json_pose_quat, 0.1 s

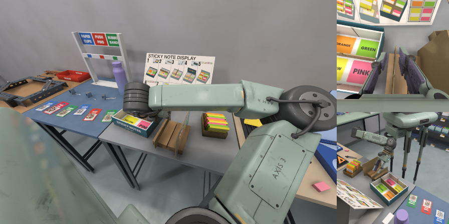R 535 295 103, 65 17 -74, 32 -95 6, 30. Base. Camera 225 49 443, 62 45 -64, 58 -81 0
{"arm": {"position": [0.535, 0.295, 0.103], "rotation": [0.028, -0.918, -0.161, -0.361], "gripper": 0.030}, "base": [0.000, 0.000, 0.000]}

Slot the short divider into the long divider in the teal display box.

{"arm": {"position": [0.537, 0.286, 0.104], "rotation": [0.045, -0.918, -0.112, -0.378]}}
